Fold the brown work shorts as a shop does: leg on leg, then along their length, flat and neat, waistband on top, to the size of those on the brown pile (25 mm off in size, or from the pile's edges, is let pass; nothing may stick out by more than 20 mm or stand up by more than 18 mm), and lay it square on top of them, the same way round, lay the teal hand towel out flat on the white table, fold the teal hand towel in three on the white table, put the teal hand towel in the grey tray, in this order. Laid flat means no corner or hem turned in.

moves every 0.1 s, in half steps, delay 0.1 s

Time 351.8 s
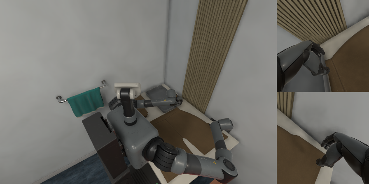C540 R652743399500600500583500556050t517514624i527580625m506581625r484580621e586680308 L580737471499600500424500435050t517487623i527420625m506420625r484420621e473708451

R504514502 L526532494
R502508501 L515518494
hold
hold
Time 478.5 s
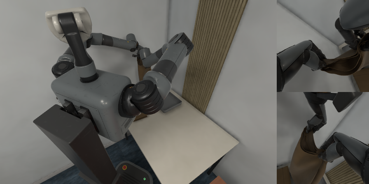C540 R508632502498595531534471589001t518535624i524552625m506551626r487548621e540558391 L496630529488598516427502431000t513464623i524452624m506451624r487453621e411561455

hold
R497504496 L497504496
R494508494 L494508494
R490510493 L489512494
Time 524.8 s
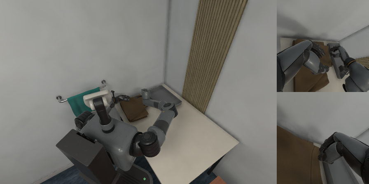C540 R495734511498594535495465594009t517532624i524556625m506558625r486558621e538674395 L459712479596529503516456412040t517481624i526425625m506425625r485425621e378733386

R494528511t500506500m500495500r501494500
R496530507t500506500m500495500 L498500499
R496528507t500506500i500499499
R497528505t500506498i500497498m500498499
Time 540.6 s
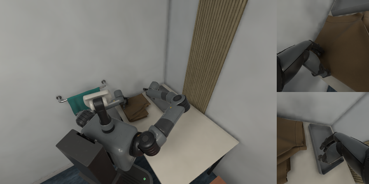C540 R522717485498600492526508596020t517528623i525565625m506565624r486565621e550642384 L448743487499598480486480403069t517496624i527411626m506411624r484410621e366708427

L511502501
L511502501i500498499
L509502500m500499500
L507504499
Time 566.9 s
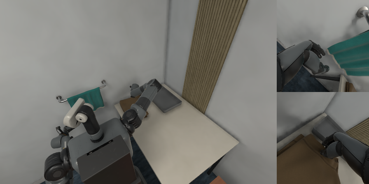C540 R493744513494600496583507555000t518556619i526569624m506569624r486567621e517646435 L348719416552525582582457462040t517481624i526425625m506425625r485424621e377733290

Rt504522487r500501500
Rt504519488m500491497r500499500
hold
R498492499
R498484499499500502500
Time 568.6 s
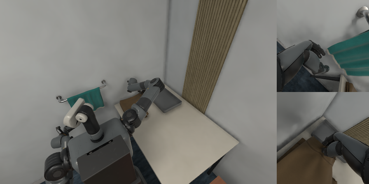C540 R487725510491599494583511555000t518559617i526570624m506569624r486568621e521641430 L348719416552525582582457462040t517481624i526425625m506425625r485424621e377733290

R475464491
R475464491
R473464490
R473466490e493484501
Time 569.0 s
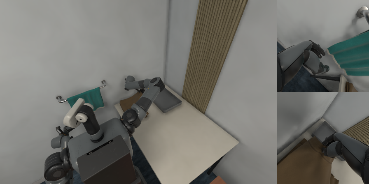C540 R481718508491599494583511555000t518559617i526570624m506569624r486568621e521639430 L348719416552525582582457462040t517481624i526425625m506425625r485424621e377733290

R473468490
R472468489
R471472486
R473474487501500498500
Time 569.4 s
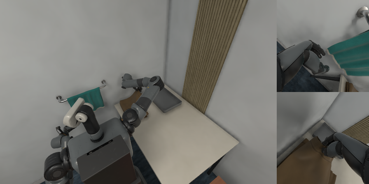C540 R476711506491599494583511555000t518559617i526570624m506569624r486568621e520637430 L348720416552525582582457462040t517481624i526425625m506425625r485424621e377732290

R472474489
R470474488501500498500
R471476486
R471478486
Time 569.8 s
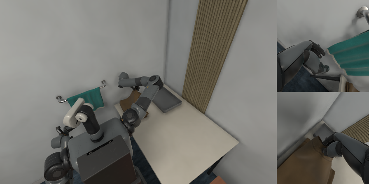C540 R469705503492600495583509555000t518559617i526570624m506569624r486568621e518635431 L348720416552525582582457462040t517481624i526425625m506425625r485424621e377732290

R471480486501500498500
R473482487
R473484487
R476484489
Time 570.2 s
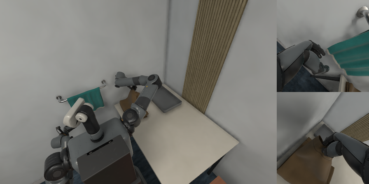C540 R463701500493600496583508555000t518559617i526570624m506569624r486568621e515634432 L348719416552525582582457462040t517481624i526425625m506425625r485424621e377732290

R477486488501500498500
R479488489
R480490491
R483490493
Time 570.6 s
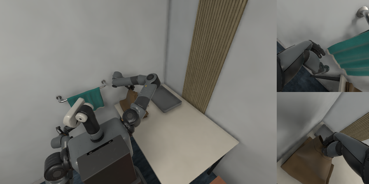C540 R459699498494600496583507555000t518559617i526570624m506569624r486568621e513633433 L348719416552525582582457462040t517481624i526425625m506425625r485424621e377732290

R491494495
hold
hold
hold
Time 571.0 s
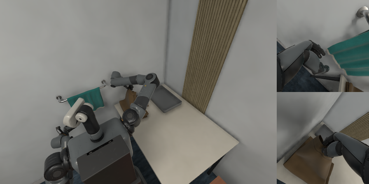C540 R457698497494600496583507555000t518559617i526570624m506569624r486568621e513633433 L348719416552525582582457462040t517481624i526425625m506425625r485424621e377732290

hold
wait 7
R505502503
R511506504499500502500
R517510507
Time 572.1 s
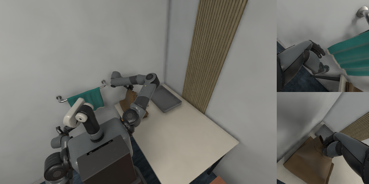C540 R458698497494600496583507555000t518559617i526570624m506569624r486568621e513633433 L348720416552525582582457462040t517481624i526425625m506425625r485424621e377732290

R519512508499500502500e506496494
R519512511498500504500e508498493
R521512511498500504500
R524516511498500504500
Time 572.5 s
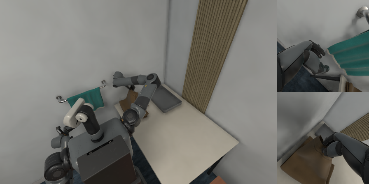C540 R461701499492599495583510555000t518559617i526570624m506569624r486568621e515634432 L348720416552525582582457462040t517481624i526425625m506425625r485424621e377732290

R526520512498500504500
R526520512498500504500
R526520512498500504500
R526522512498500504500
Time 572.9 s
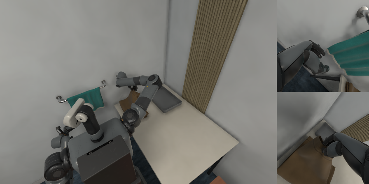C540 R467705502489599493583513555000t518559617i526570624m506569624r486568621e518635431 L348719416552525582582457462040t517481624i526425625m506425625r485424621e377732290

R525522513497500505500
R525524513497500505500
R525526513497500505500
R525526513497500505500
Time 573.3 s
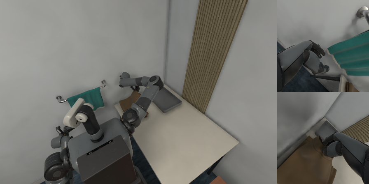C540 R472711505485598491582517554000t518559617i526570624m506569624r486568621e519637430 L348719416552525582582457462040t517481624i526425625m506425625r485424621e377732290

R524526511495500504500
R524526511496502507500
R523528512496500507500
R523528512496500507500
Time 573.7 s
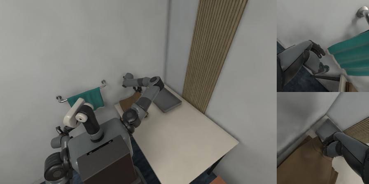C540 R477717507481597488581523553000t518559617i526570624m506569624r486568621e520639430 L348720416552525582582457462040t517481624i526425625m506425625r485424621e377732290

R519528511497500505500
R520526509497500505500
R519526508497500505500
R516524509497500505500
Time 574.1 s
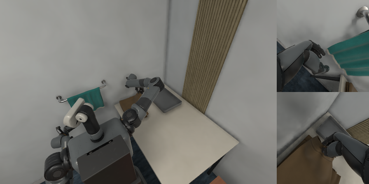C540 R481723510477596485580528553000t518559617i526570624m506569624r486568621e520641431 L348720416552525582582457462040t517481624i526425625m506425625r485424621e377732290

R514524508497500505500
R512522507495500504500
R512518507e492500507
R511518506498500504500
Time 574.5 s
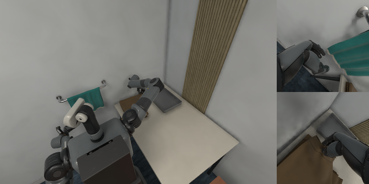C540 R484728511473595482579532552000t518559617i526570624m506569624r486568621e519642432 L348719416552525582582457462040t517481624i526425625m506425625r485424621e377732290

R509514505
R504508502
hold
hold
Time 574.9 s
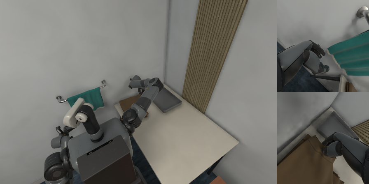C540 R486731512472594481578534552000t518559617i526570624m506569624r486568621e519642432 L348719416552525582582457462040t517481624i526425625m506425625r485424621e377732290

hold
hold
R502504501499500502500
R505508503
R504510505499500502500
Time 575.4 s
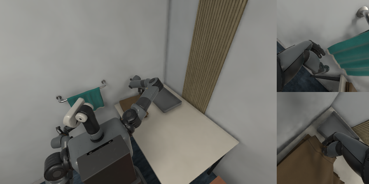C540 R486731513471594481578535552000t518559617i526570624m506569624r486568621e519643433 L348719416552525582582457462040t517481624i526425625m506425625r485424621e377732290

R503510506
R505512507499500502500
R508514507
R506516506499500502500
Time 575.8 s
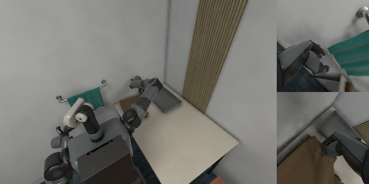C540 R487734514470593480578536552000t518559617i526570624m506569624r486568621e518644434 L348720416552525582582457462040t517481624i526425625m506425625r485424621e377732290

R505516507499502502500
R505516507498500504500
R506516506
R506516506499500502500
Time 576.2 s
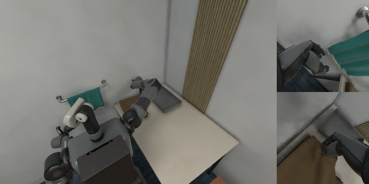C540 R488738515468592479577538551000t518559617i526570624m506569624r486568621e516646435 L348720416552525582582457462040t517481624i526425625m506425625r485424621e377732290

R505514507499500502500
R503514506499500502500
R502512505499502502500
R503512504499500502500
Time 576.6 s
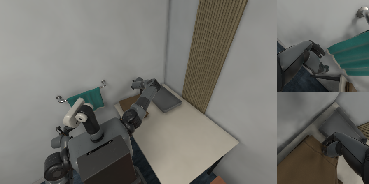C540 R489741517467592478577540550000t518559617i526570624m506569624r486568621e515647436 L348720416552525582582457462040t517481624i526425625m506425625r485424621e377732290

R503510504499500502500
hold
hold
hold
Rt506518489i501514501m500511501r499511500
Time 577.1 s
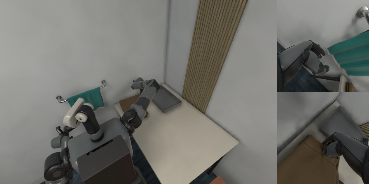C540 R489742517466591478576540550000t518559617i526570624m506569624r486568621e514648437 L348719416552525582582457462040t517481624i526425625m506425625r485424621e377732290

Ri501515501m500512501r499512501
R500500500i501515501m500512501r499512500
Ri501507500m500512500r499512499
Rr499510499
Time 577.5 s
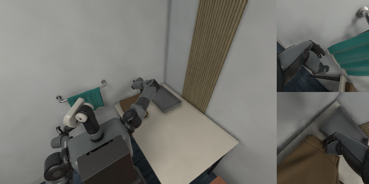C540 R489742517466591478576540550000t523574609i527588625m506583625r484583621e514648437 L348720416552525582582457462040t517481624i526425625m506425625r485424621e377732290

hold
hold
hold
hold
Rt495481510
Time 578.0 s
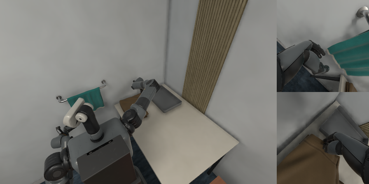C540 R489742517466591478576540550000t523575608i527589625m506589625r484589621e514648437 L348719416552525582582457462040t517481624i526425625m506425625r485424621e377732290

Rt496486507
Rt496486506
Rt496486504
Rt496484505
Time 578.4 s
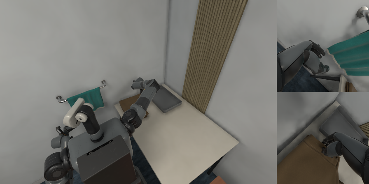C540 R489742517466591478577540550015t518557617i527589625m506589625r484589621e514648437 L348719416552525582582457462040t517481624i526425625m506425625r485424621e377732290

Rt496482505
Rt496480504
Rt496479503
Rt496480501
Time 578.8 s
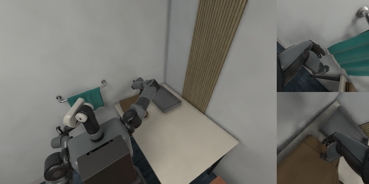C540 R489742517466591478577540550039t513534622i527589625m506589625r484589621e514648437 L348719416552525582582457462040t517481624i526425625m506425625r485424621e377732290

hold
hold
hold
R509498505
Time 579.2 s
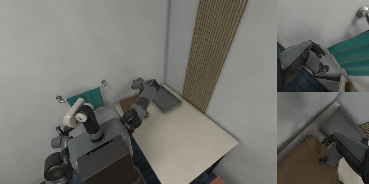C540 R489742517466591478577540550052t510521622i527589625m506589625r484589621e514648437 L348719416552525582582457462040t517481624i526425625m506425625r485424621e377732290

R518496510
R518488510502500496500
R512478507504500493500
R509466505507500492500
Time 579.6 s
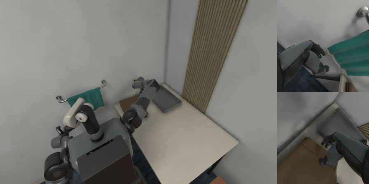C540 R493740519468593479578538551052t510521622i527589625m506589625r484589621e515648437 L348720416552525582582457462040t517481624i526425625m506425625r485424621e377732290

R505458503507498490500
R503456499507498488500e508478489
R500456496506498489500e509476487
R499456493507498490500
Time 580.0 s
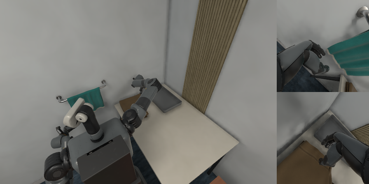C540 R494730519476596484579529553052t510521622i527589625m506589625r484589621e517643434 L348720416552525582582457462040t517481624i526425625m506425625r485424621e377732290

R500456488506496489500
R498458487505496491500
R496460486507496492500
R497464485505498491500
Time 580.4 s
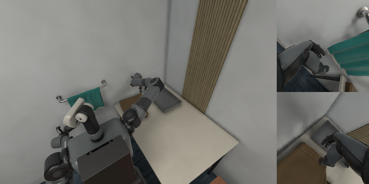C540 R494721517483598489580520557052t510521622i527589625m506589625r484589621e521640430 L348719416552525582582457462040t517481624i526425625m506425625r485424621e377732290

R495468484505498491500
R494472485504498493500
R495478488503498495500
R497488494
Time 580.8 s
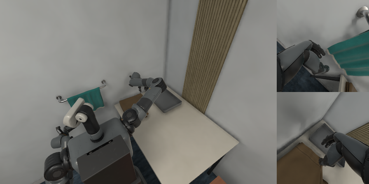C540 R493715514489599492580514558052t510521622i527589625m506589625r484589621e524639427 L348719416552525582582457462040t517481624i526425625m506425625r485424621e377732290

hold
R500500500
hold
R501498498 L500498500
R501490498e501488498 L500490500e500492500
R500474500e500472500 L500474500e500476500
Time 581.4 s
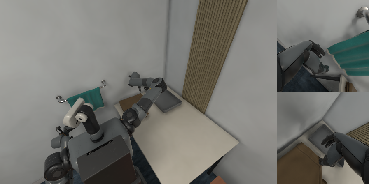C540 R493714513489599492580514559052t510521622i527589625m506589625r484589621e524638427 L348719416552525582582457462040t517481624i526425625m506425625r485424621e377732290

R498458499e500460500 L500458500e499462502
R500450500e501456498 L500450500e496458503
R500448500e501456498 L500448500e496458503
R500454500e501458498 L500454500e499458502
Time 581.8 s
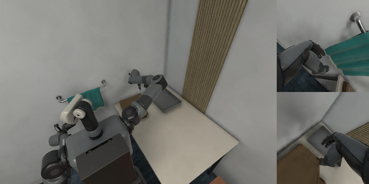C540 R493705513489599492580514559052t510521622i527589625m506589625r484589621e524629427 L348710416552525582582457462040t517481624i526425625m506425625r485424621e377723290

R500462500e500458500 L500460500e501458498
R500472500e499460502 L500472500e506458494
Re499478502
hold
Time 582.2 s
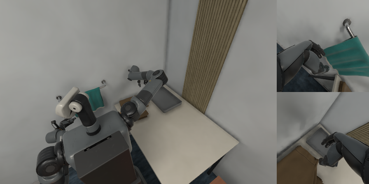C540 R493697513489599492580514559052t510521622i527589625m506589625r484589621e524622427 L348702416552525582582457462040t517481624i526425625m506425625r485424621e377715290

hold
L500498500
hold
hold
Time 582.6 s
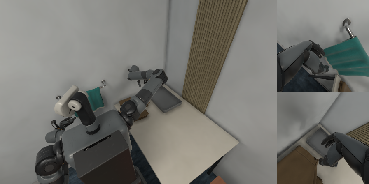C540 R493698513489599492580514559052t510521622i527589625m506589625r484589621e524622427 L348702416552525582582457462040t517481624i526425625m506425625r485424621e377715290

R498500499
R494504499501498503500
R487508500501496503500
R480510498501496503500
R472514496500494504500e500512504
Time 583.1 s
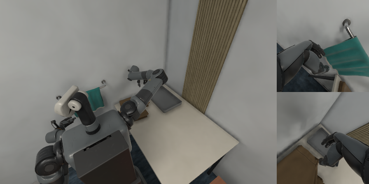C540 R491699513488599492579515560052t510521622i527589625m506589625r484589621e524622427 L348702416552525582582457462040t517481624i526425625m506425625r485424621e377715290

R469520494500492504500e502518505
R465524493499492506500e500516504
R457526490500490509500e499516506
R452528488500488509500e502520505
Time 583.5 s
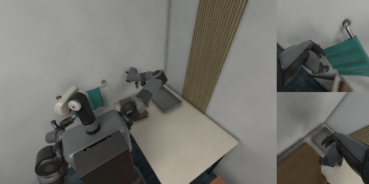C540 R484703512484598491574518564052t510521622i527589625m506589625r484589621e524626429 L348703416552525582582457462040t517481624i526425625m506425625r485424621e377715290

R449530486500488512500e502522505
R446532482500490513500e502526505
R445534479499490515500e505530503
R444534474499488515500e505532503
